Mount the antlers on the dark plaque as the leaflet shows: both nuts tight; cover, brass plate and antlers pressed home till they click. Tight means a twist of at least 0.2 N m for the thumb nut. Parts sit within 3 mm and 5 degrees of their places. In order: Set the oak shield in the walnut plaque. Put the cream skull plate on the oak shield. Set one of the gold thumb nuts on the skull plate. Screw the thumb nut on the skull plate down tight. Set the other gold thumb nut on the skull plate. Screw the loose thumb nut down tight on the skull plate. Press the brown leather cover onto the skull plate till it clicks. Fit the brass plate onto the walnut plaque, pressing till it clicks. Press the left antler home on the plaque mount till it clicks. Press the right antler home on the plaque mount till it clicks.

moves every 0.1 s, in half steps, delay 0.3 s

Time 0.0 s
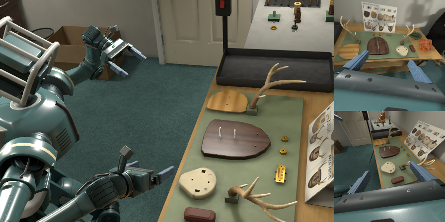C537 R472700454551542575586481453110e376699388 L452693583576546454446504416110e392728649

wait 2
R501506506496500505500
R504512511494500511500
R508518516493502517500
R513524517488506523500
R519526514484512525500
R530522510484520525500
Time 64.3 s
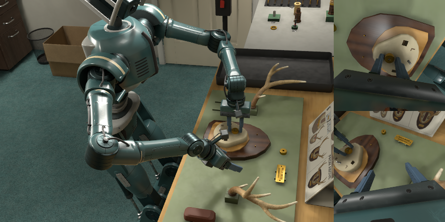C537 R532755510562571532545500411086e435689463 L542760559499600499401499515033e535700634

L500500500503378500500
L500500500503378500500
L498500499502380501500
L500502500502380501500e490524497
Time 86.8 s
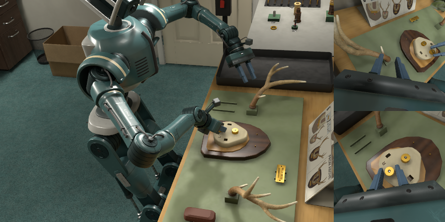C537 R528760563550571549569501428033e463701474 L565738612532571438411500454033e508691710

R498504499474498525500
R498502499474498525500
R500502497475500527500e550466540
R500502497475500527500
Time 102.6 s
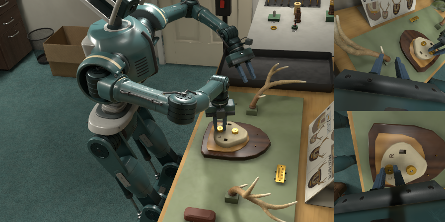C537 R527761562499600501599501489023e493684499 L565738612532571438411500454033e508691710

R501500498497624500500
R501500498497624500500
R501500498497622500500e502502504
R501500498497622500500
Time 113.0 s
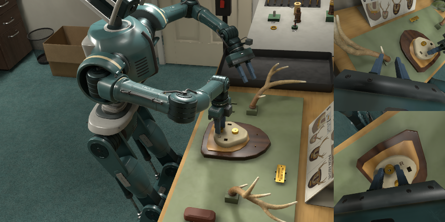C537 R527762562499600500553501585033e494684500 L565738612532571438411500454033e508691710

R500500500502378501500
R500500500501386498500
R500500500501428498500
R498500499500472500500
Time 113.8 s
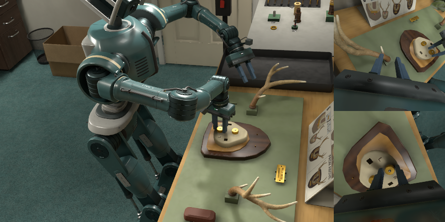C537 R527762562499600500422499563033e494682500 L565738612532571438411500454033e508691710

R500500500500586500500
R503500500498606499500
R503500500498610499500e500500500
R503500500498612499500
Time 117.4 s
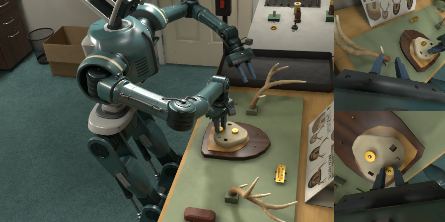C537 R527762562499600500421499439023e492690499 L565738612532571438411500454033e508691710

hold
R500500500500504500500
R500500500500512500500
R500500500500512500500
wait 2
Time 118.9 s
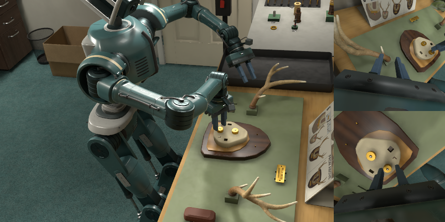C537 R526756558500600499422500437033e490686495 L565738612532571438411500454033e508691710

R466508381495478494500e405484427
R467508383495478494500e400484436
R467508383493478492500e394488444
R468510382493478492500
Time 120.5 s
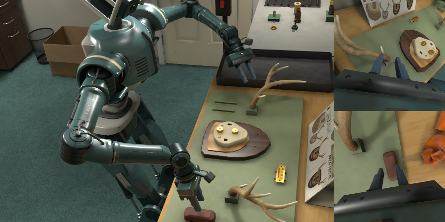C537 R500763468524597494471501404033e418681462 L565738612532571438411500454033e508691710

hold
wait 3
R500500500500500500527
hold
hold
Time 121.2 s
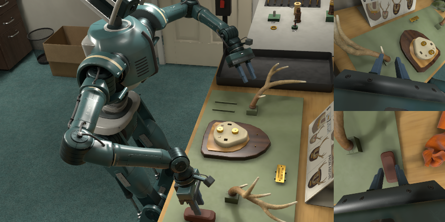C537 R499765468524597493472501404033e418682462 L565738612532571438411500454033e508691710

hold
hold
hold
R501508498
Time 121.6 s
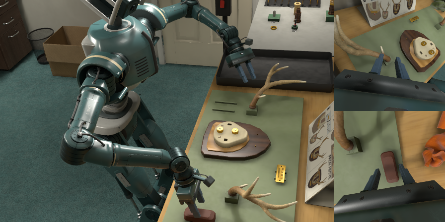C537 R499765468524597493472501404057e418682462 L565738612532571438411500454033e508691710

R504518498
R503528500502498501500
R502530501
R500528500e514498498
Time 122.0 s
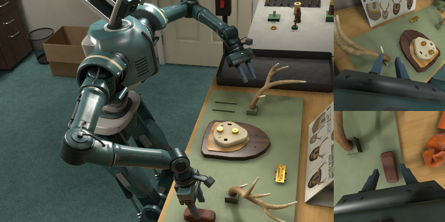C537 R500766468524597493472501404060e419682462 L565738612532571438411500454033e508691710

R500526500
R501516498
R498508499
hold
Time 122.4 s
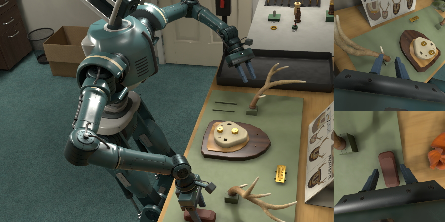C537 R500772468524597494472501404060e422683462 L565738612532571438411500454033e508691710

hold
R500500500500500500470
hold
hold
hold
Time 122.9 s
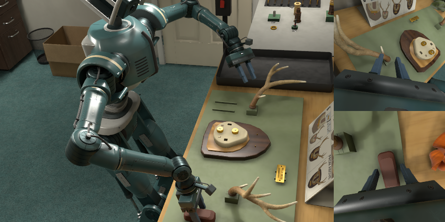C537 R500774468524597494472501404060e423683462 L565738612532571438411500454033e508691710

hold
hold
R502490501
R502474501
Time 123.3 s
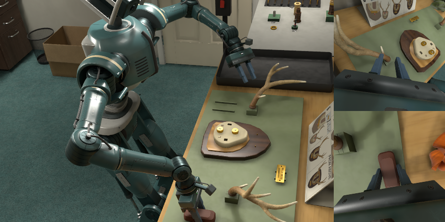C537 R500774468524597494472501404041e423683462 L565738612532571438411500454033e508691710

R507458518
R517450545
R528452573
R533456589
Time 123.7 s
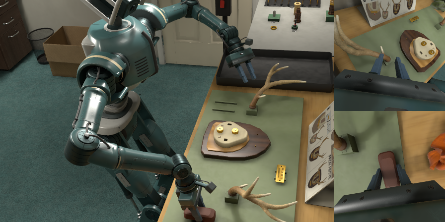C537 R500770468524597494472501404041e422682462 L565738612532571438411500454033e508691710

R536460599
R537462602
R537466602e583488509
R538468603500500500500e590490517
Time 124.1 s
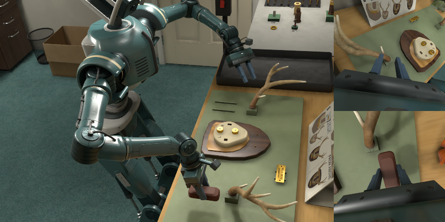C537 R505762481524597494472501404041e426681462 L565738612532571438411500454033e508691710

R538470603e597494524
R537476605e599494531
R539484606500500500500
R539490606
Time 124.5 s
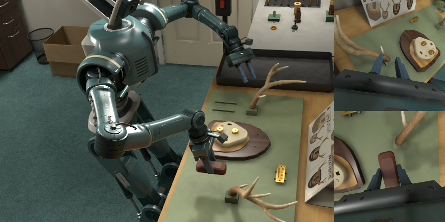C537 R515753505524597494472501404041e443680463 L565738612532571438411500454033e508691710

R539496606
R539498606
R539500606e588504573
R537502602e579504575
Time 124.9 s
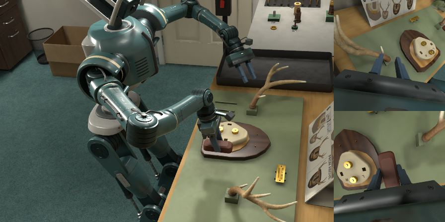C537 R523750528523597493472500404041e464679471 L565738612532571438411500454033e508691710

R534504592e567504574
R529508576
R520512554
R512520531
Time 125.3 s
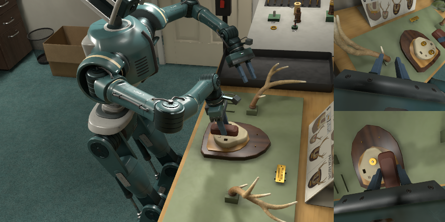C537 R532750550523597493472500404041e484681486 L565738612532571438411500454033e508691710

R505520514
hold
R500502500
hold
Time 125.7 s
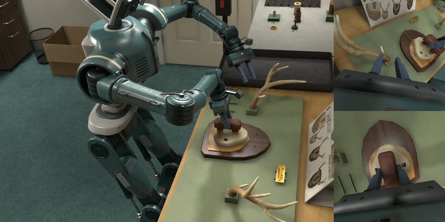C537 R536754560523597493472500404041e492683497 L565738612532571438411500454033e508691710

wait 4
R500502500
R500506500
R498510499
R497512500
R497512500
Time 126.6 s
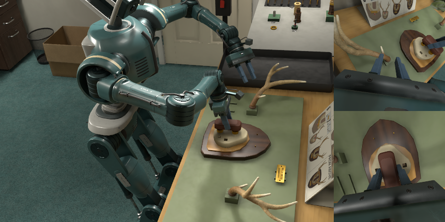C537 R536755560524597494472500404041e492684497 L565738612532571438411500454033e508691710

R499512502
R500512500
R500512500
R500510500
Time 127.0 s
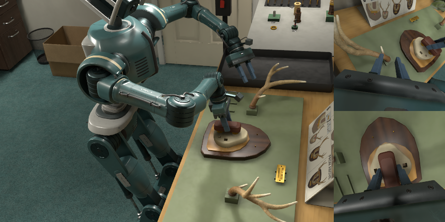C537 R535757560523597494472500404041e492685498 L565738612532571438411500454033e508691710

R500510500
R500512500
R498512499
R496510499
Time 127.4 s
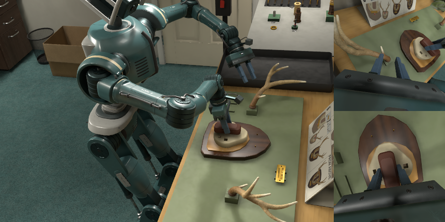C537 R535760560523597493472500404041e492687498 L565738612532571438411500454033e508691710

R493514500500500503500
R491520498
R490524500501500506500
R488528499
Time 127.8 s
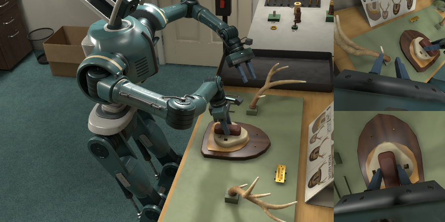C537 R535761560524597494472501404041e492688498 L565738612532571438411500454033e508691710

R484530498500500507500
R483536500
R481538499
R501500498500500500500
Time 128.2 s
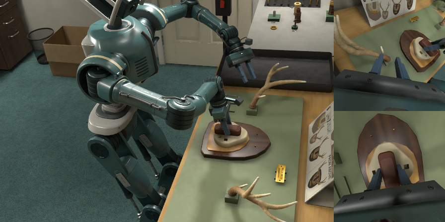C537 R535761560524597494472501404041e492688498 L565738612532571438411500454033e508691710

hold
hold
hold
hold
hold
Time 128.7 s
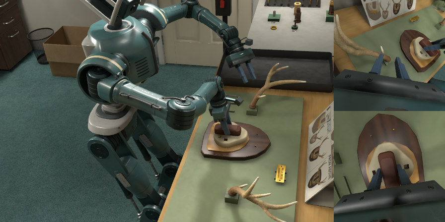C537 R535761560524597494472501404041e492688498 L565738612532571438411500454033e508691710

R500498500
hold
R500496500
hold
hold
R501500498500500500519
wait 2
R499494502
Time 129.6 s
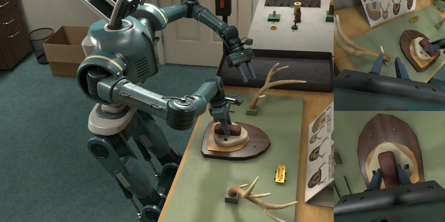C537 R535761560524597494472501404041e492688498 L565738612532571438411500454033e508691710

R499476502
R500456497500498500500
R504440485502488494500
R503436472502478487500
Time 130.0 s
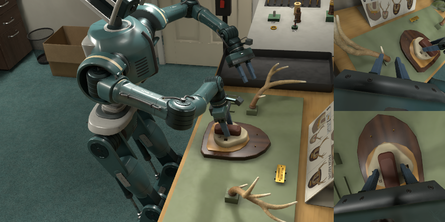C537 R535761559524597494472501404060e492688498 L565738612532571438411500454033e508691710

R505450459504466481500
R507470450505458476500
R508484446505456474500e428492426
R506486448505454474500e423496433
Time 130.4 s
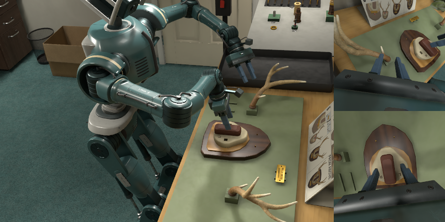C537 R536749557529596497480503402060e488682492 L565738612532571438411500454033e508691710

R505486449505454474500e416498435
R505486449506456475500e418500447
R505486449506456475500
R504486454505458476500
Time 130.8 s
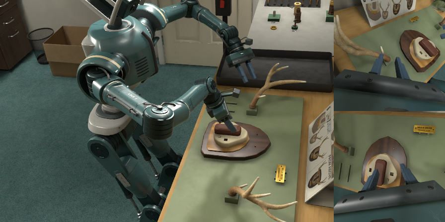C537 R537744547543590510509507401060e474680477 L565738612532571438411500454033e508691710

R503488460504464478500 L500502500
R502490467503470482500
R501492476502476487500
R500494483502482491500
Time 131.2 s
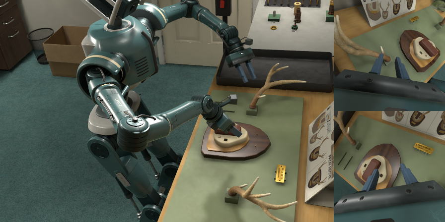C537 R538741536553578532545506411060e457680468 L565738612532571438411500454033e508691710

R500498490
R501500496500498497500
hold
R500500503500500500500
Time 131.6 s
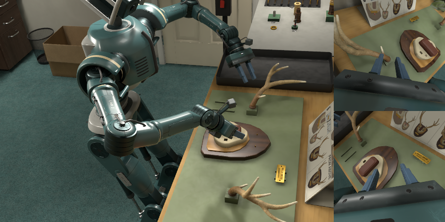C537 R538739530555572543560502420060e449679465 L565738612532571438411500454033e508691710

hold
R500500500 B502496500
B505489500
B508482500
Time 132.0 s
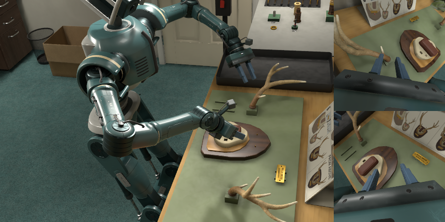C537 R538739529555571544561501421060e449680465 L565738612532571438411500454033e508691710

B511476500
B513471500
B514467500
B515466500
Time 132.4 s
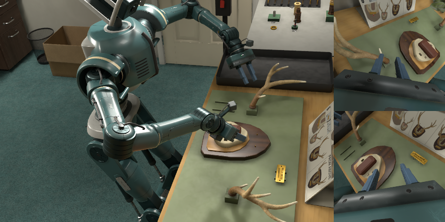C537 R539739525555571543561501421060e449680460 L566738608532571438411500454033e508691705

B515467500
B513470500
B511475500
B509481500
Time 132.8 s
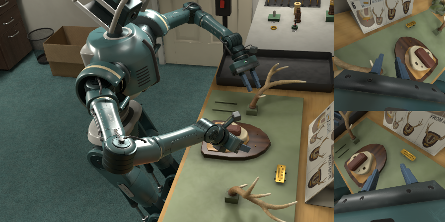C537 R540739510555571544561501421060e451680446 L567738593532571438411500454033e510691691

B506488500
B502495500
hold
hold
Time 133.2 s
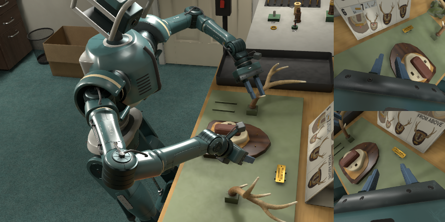C537 R541739498555571544561501421060e452680434 L569738581532571438411500454033e511691679

hold
hold
hold
hold
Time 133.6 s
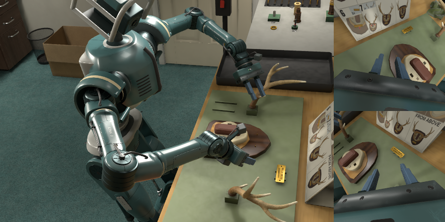C537 R542739497555571544561501421060e452680432 L569738580532571438411500454033e511691677

R484500505 L503508480502494501540
R466502509499498502500 L507516453504486505540
R454504511499496502500 L510524426505478506540
R453504513499496502500 L513530408507470508540
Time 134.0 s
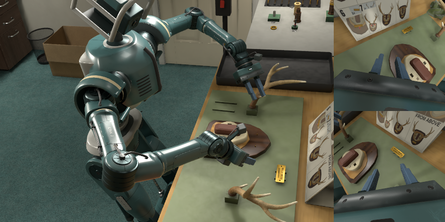C537 R542739497555571544561501421060e452680432 L569738580532571438411500454033e511691677

R458502513 L515536396508466509540
R468502509499498502500 L516536390507464510540
R484502505 L516536387507464510533
L513538388510464510500e547532356
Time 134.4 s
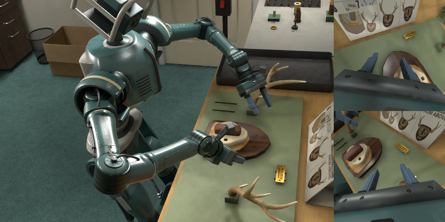C537 R532739500553572544563501422060e447680431 L571744563539576447421497439067e522699665

R500500500 L513538388510464510500
L513536388507464510500
L511536391507466510500
L512536397508468509500
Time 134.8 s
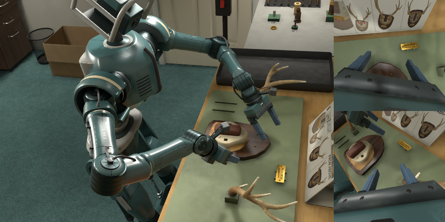C537 R529740501553573544563501423060e444680431 L574752539544582464440497420103e534709637

L511538411507472508500
L507538430505476506500
L505538459502486504500
L503534482
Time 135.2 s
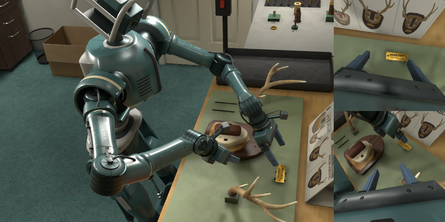C537 R529739501553573544563501423060e444680431 L577760516545587480461499408104e535711604

L501524498500498500500
L500508500
hold
hold
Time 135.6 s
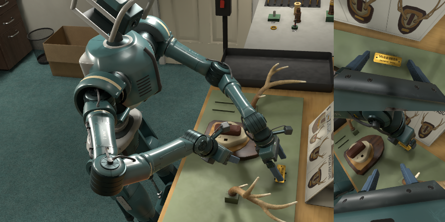C537 R529739501553573544563501423060e444680431 L578767509545588485470500405104e530712588

hold
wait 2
L502512501
L503522502499502502500
L502526501
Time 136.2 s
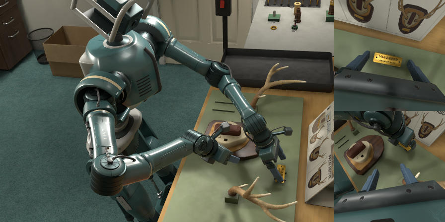C537 R529739501553573544563501423060e444680431 L578767508545588485470500405104e529712587

L500518500
L500510500
hold
hold
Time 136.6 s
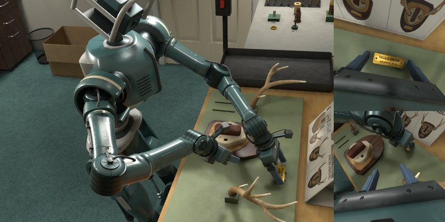C537 R529739501553573544563501423060e444680431 L578771509544588485469499405104e529713587

hold
L498500499500500500474
hold
L500500500
hold
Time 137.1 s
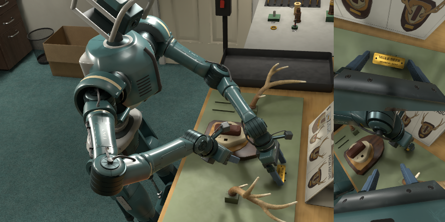C537 R529739501553573544563501423060e444680431 L578772509544588485469499405104e528714587

hold
hold
L500490500
L500470500
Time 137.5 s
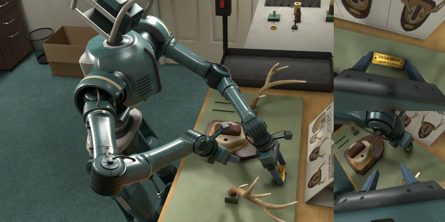C537 R529739501553573544563501423060e444680431 L578772509544588485469499405087e528714587

L499458504500510500500
L496460509500526500500
L493472517500538500500
L493480520500544500500
L493486520500546500500
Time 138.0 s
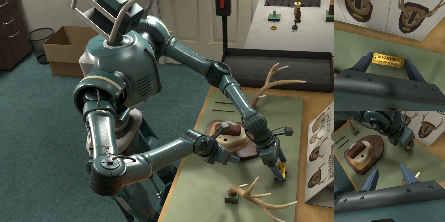C537 R529739501553573544563501423060e444680431 L578767509544588483467499406087e530712589

L491488518500548500500
L490488520500548500500
L490488520500548500500
L490488520500548500500
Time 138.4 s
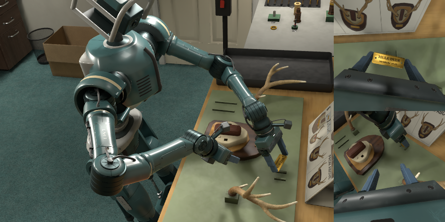C537 R529739501553573544563501423060e444680431 L576762513537588471440499420087e534711601

L490488520499548502500
L492488521499548502500
L491488523500548500500
L489488522500548500500
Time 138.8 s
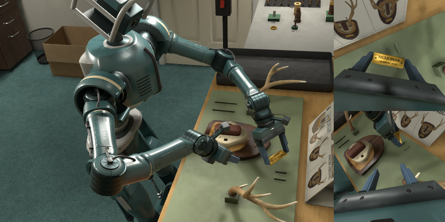C537 R529739501553573544563501423060e444680431 L574760517525588460416500446087e536709610

L489490522500548500500
L490490520500548500500
L492488521500548500500
L491488523500548500500
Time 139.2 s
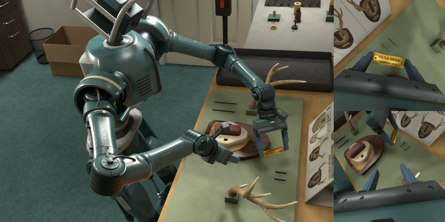C537 R529739501553573544563501423060e444680431 L572757522510588454402500478087e537708616

L491490523500548500500
L491494523500548500500
L489496522500548500500
L488500523501548498500
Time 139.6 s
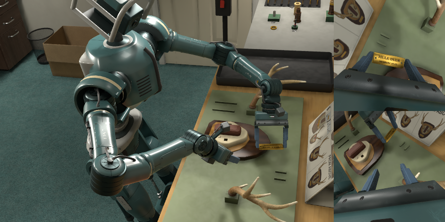C537 R529739501553573544563501423060e444680431 L570755526495588453400500509087e538706618

L489504524501550498500
L490506527500548500500
L491506526500548500500
L489506524500548500500
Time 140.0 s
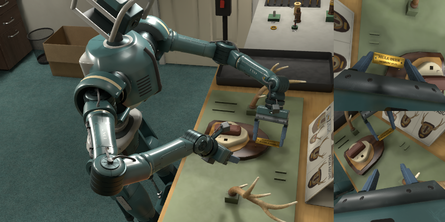C537 R529739501553573544563501423060e444680431 L568754531478589459412500547087e538705617

L489508524500548500500
L490508527500548500500
L491506526500548500500
L491504526500548500500
